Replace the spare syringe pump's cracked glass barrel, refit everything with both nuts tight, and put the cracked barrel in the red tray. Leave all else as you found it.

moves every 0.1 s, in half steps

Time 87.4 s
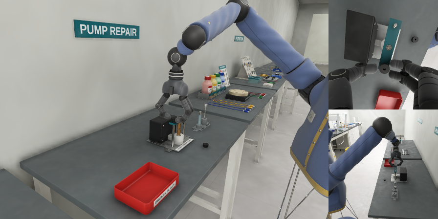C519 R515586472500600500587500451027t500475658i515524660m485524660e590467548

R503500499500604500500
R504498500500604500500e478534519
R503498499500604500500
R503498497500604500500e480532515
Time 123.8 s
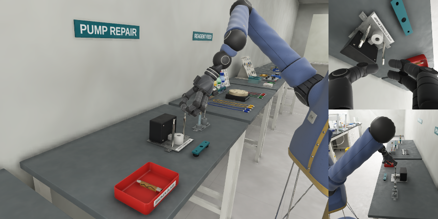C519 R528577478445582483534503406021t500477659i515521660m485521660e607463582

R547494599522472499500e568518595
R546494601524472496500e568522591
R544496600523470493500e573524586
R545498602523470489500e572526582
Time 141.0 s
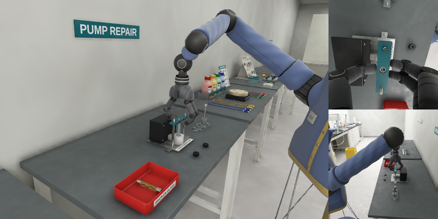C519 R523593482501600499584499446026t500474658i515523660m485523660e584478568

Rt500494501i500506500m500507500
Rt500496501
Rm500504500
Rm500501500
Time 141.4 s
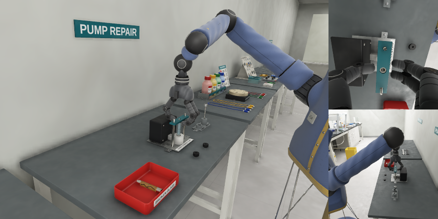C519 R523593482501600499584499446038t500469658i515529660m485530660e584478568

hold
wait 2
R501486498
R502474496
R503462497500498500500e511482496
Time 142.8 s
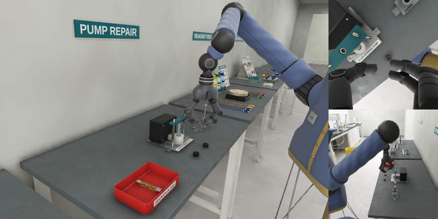C519 R547591477500600500598500518027t500475657i515524659m485524659e593469570

R546570490500460500500i500502501m500502501e477528503
R522576495498480499500e467540500
R510576498
R503558499
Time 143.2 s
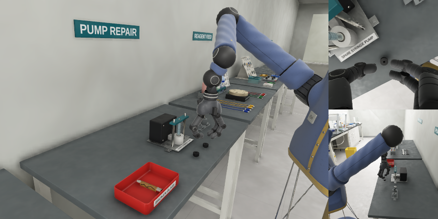C519 R553608476500600500593500537030t500473658i515525660m485525660e587475570

R503536499
R502514496
hold
R501498498
hold
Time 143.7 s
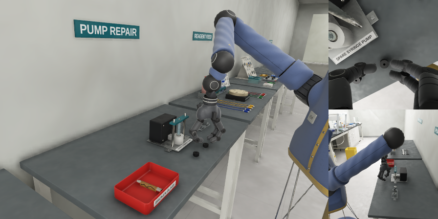C519 R553612476500600499593500536030t500473658i515526660m485525660e584478570

hold
hold
R503506497
R503514497502500501500
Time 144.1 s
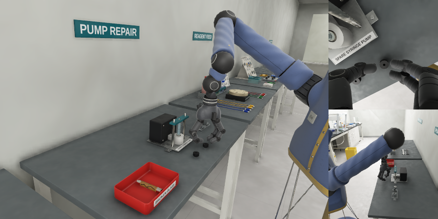C519 R553613476500600499593500536030t500473658i515526660m485525660e584479570

R503520499
R501522498
R501522498
R501518498e491510496
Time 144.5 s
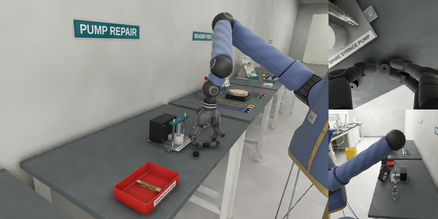C519 R553618476500600500593500536030t500473658i515526660m485525660e581482569

hold
hold
hold
Rt500506500i500496500m500495500
hold
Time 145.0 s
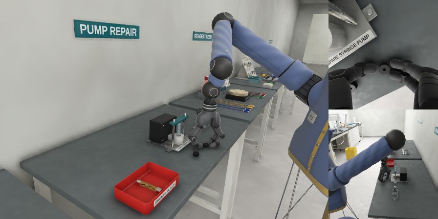C519 R553618476500600500593500536029t500474658i515525660m485525660e581482568

Ri500495500m500495500
Rt500503500i500495500m500495500
Ri500496500m500495500
Rt500502500i500495500m500495500
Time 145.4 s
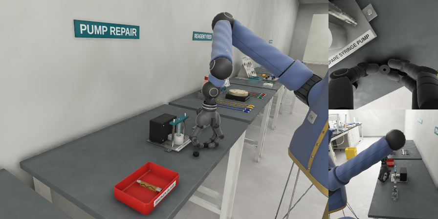C519 R553618476500600500593500536018t500479659i515520660m485519660e581482568

Rt500498500i500500501m500499500
Rt500502498i500498499m500498498
Rt500506496i500496497m500496497
Rt500509495i500494496m500494496
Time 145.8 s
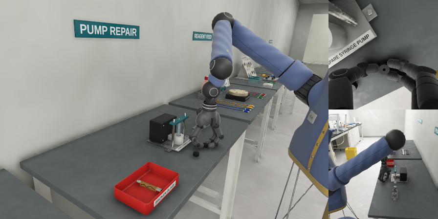C519 R553618476500600500593500536016t500479658i515518660m485517659e581482568

Rm500495497
Rt500507497i500494498m500493498
hold
hold
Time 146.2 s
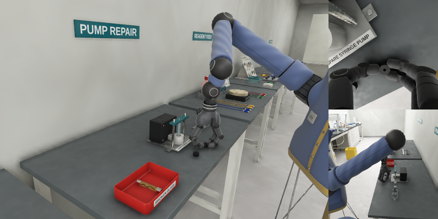C519 R553619476500600500593500536014t500481657i515518659m485517659e581482568

R503486499t500507497i500493497
R503472499
R501448498500496500500
R496430500500486500500
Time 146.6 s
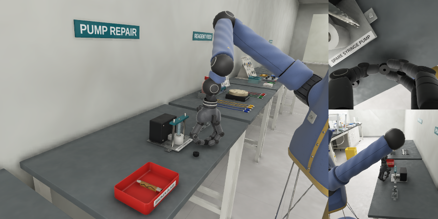C519 R553613476500600500593500537014t500481657i515517659m485517660e583479569

R485416509500458500500e542452508
R475416515500432500500e548448507
R469426519500418500500e544454505
R469442519503416499500
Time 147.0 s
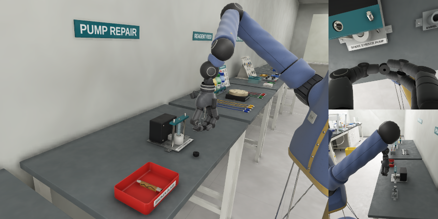C519 R549599478500600499575500566014t500481657i515517659m485517660e593468571

R467450520502414501500
R469456519500416500500
R468458521500414500500e528470496
R468462521502412501500e527468488
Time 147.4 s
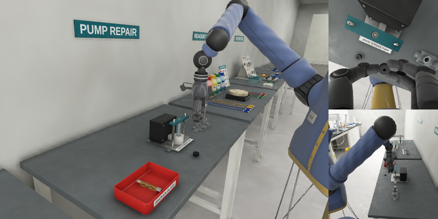C519 R541588484501600500514500599014t500481657i515517659m485517660e599462570

R469464519502412501500e524472487
R469470519500412500500t500507497m500493496e520476490
R468474521500412500500e517476486
R468480521502414501500e514480484
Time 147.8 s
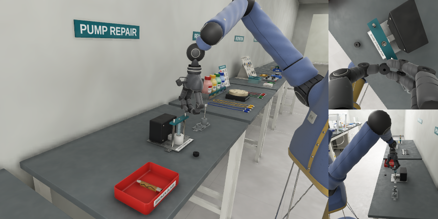C519 R534582489501600500452500588014t500481657i515517659m485516659e604456567

R473490516502424501500e509486484
R482502511501448503500e502494492
R493510506499476502500e494504499
R500508500500492500500
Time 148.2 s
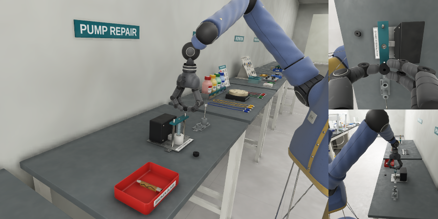C519 R530582491500600500422500563014t500480657i515517659m485516659e605454565

hold
hold
hold
R503504499501500503500
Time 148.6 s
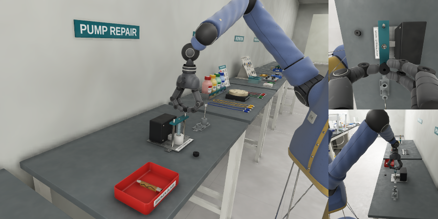C519 R530582491500600500421500562014t500480657i515517659m485516659e605454564

R502510501500500504500
R502514501
R501514498
R501514498
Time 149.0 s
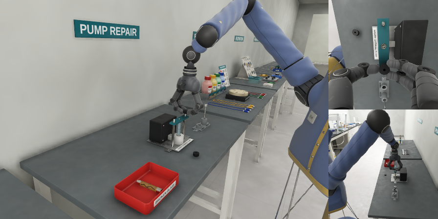C519 R530586492498600500422499562014t500480657i515517659m485516659e604455566

R502512496500498500500
R501506498
hold
hold
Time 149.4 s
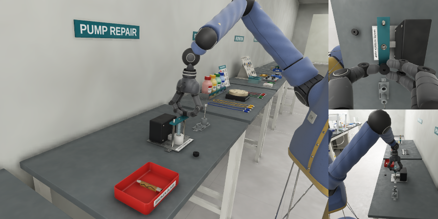C519 R530587492499600500421499561014t500480657i515517659m485516659e603456566

R502500496499542497500t500513495i500489495m500489495e473540529
R500500496499584497500t500519490i500483491m500484492
R499500497499604497500m500483491
R500498496501602498500t500519489m500483491
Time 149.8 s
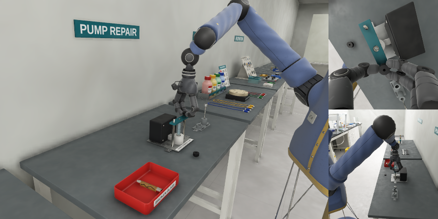C519 R530587492500600500450500586012t500481658i515516658m485516659e598463571

R499500497500600500500
R499498497500602500500e483528518
R499498497500602500500
R498500499500602500500
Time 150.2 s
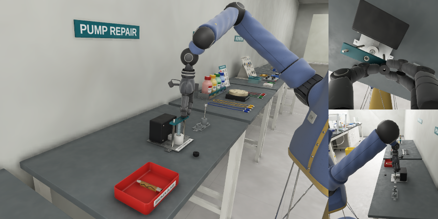C519 R529587492500600500530500595012t500481658i515516658m485515659e595468574

R498498499500598500500e485526513
R500498500500596500500e491514505
R500498500500594500500e497508503
R500498500500594500500
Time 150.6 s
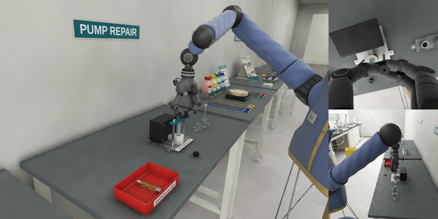C519 R529587492500600500584500554012t500481658i515516658m485516659e594471576

R500498500500596500500e488520512
R500498500500600500500
R502498501500598500500e488524512
R502498501500598500500
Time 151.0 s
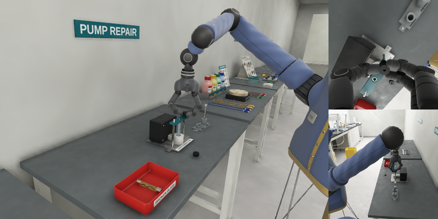C519 R529587492500600500599500486012t500481658i515516658m485516659e592476579

R502498501500600500500e490524513
R504498502500600500500
R504498502501600498500e491522511
R504498500499600497500
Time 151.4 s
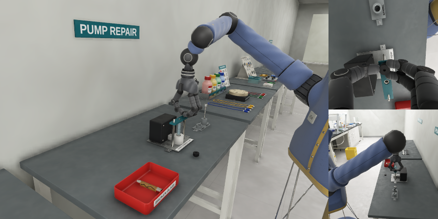C519 R529588493500600500564500423012t500481658i515516658m485516659e590480581

R504498500500600500500e491520511
R504498500500600500500
R505498498500598500500e491520509
R505498498500596500500
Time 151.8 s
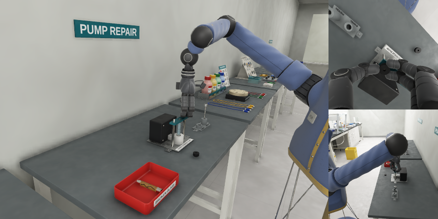C519 R529588493500600500497500400012t500481658i515516659m485516659e588484583

R505498498500594500500e499504502
R505498498500592500500
R505498498500592500500e501496498
R503498497500592500500t500516491i500487493m500486493e508484493
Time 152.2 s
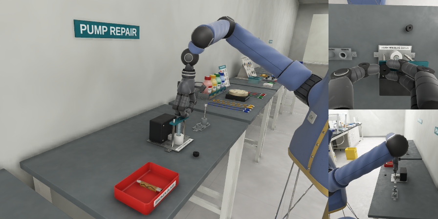C519 R530588493500600500435500424012t500482657i515516659m485516659e588484583

R504498495500594500500t500506497i500494498m500494498e505488494
R504498495500598500500t500499500i500500501m500501500
R503498497500574500500t500498500i500502500m500501500e496510505
R503500497500534500500t500497500i500503500m500502500e503496499
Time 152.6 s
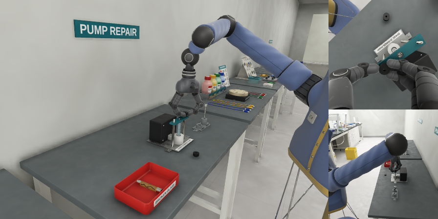C519 R530587493500600500403500478016t500479658i515517660m485517660e588483583

R503496497t500496500i500504500m500503500e509484495
R503492499t500495500i500506500m500506500e511480494
R503492499500474500500i500506500m500507500e511480494
R500494500500436500500i500504500e509482495
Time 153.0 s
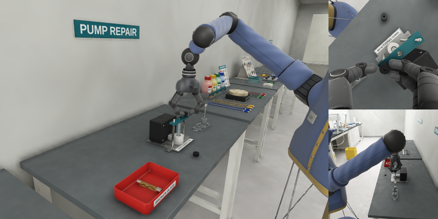C519 R530587493500600500403500475026t500475658i515523659m485523660e591479581

R500496500500410500500t500500501i500501501m500502501
R500498500500400500500e510484493
R500498500500402500500m500499500
R499496497500400500500e510482492
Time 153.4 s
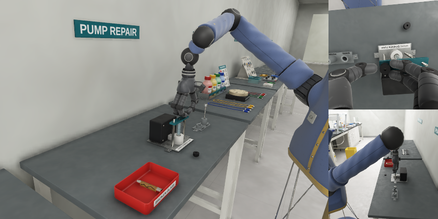C519 R530587493500600500441500419028t500475659i515524660m485525660e593475579

R499496497500400500500
R499498497500402500500e509482489
R498498499500406500500e503494497
R498496499499406502500
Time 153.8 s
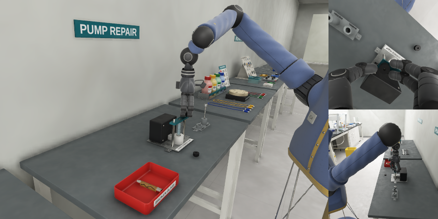C519 R529587493501600500507500400027t500475659i515524660m485524660e595471577

R499498497499404502500
R502498496500404500500
R502498496502400501500e508478482
R500496496502400501500
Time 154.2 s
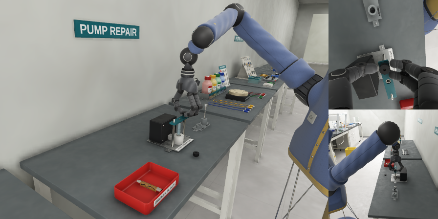C519 R529587493501600500571499429027t500475659i515524660m485524660e596468575

R500496496500400500500e510476483
R500498496500400500500
R500496496499400502500
R503496495499398502500e513480482
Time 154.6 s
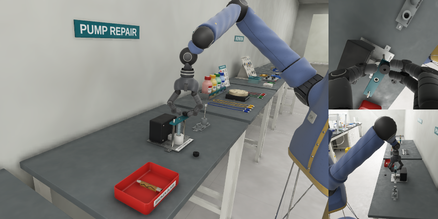C519 R529587492500600500600500494027t500475659i515524660m485524660e598463571

R504498495500396500500
R504496495500396500500e513476477
R502498496500396500500
R503498497499396502500
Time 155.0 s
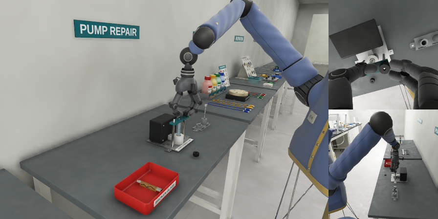C519 R529587492501600500576499565027t500475659i515524660m485524660e601457566

R503498497499396502500e515478478
R505496498500396500500
R506496496500398500500
R505498498500396500500e516478474
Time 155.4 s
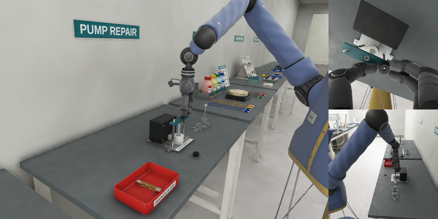C519 R530587491501600500511500599027t500475659i515524660m485524660e605452561

R504498500499396502500
R503496497499396502500
R503498499500398500500e513478471
R503498499500406500500t500505500i500495500m500495500
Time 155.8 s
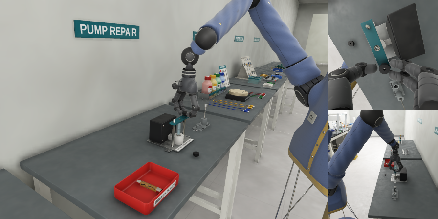C519 R530587492500600500439501579027t500475659i515524660m485524660e609447555

R503500497500442500500e502496492
Ri500495500e491510511
Rt500503500i500495500m500495500
Rt500503500i500500499m500495500
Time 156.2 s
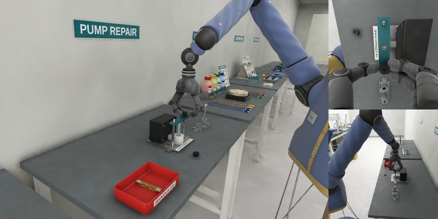C519 R530587492501600499421501561018t500479659i515519660m485520660e609446554

Rt500498500i500501500m500495500
Rt500503497i500496498m500497498
Rt500510493i500489495m500491495
Rt500516491i500485493m500488493
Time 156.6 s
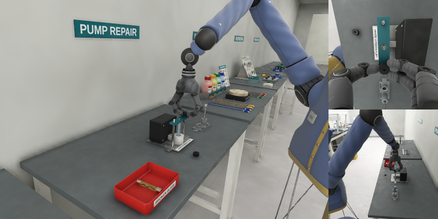C519 R530587492501600499421501562014t500481657i515517659m485517659e609446554

Rt500516491i500485493m500487493
Rt500512493i500489495m500491495
Rt500513493i500487495m500489495
Ri500487494
Rt500514493
hold
R501496498500508500500t500515491i500486493m500488493e490512513
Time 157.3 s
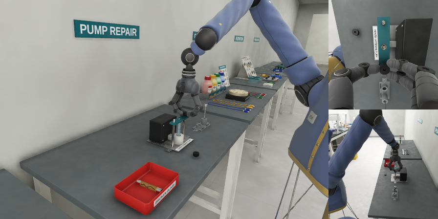C519 R530587492501600500422501562013t500482658i515517660m485516659e609446554

R501496498500546500500i500485493m500487493e479526530
R499498497500582500500t500516491
R499498497500600500500t500518489i500483491m500486492
R500496496502604501500t500519488i500483491m500485492
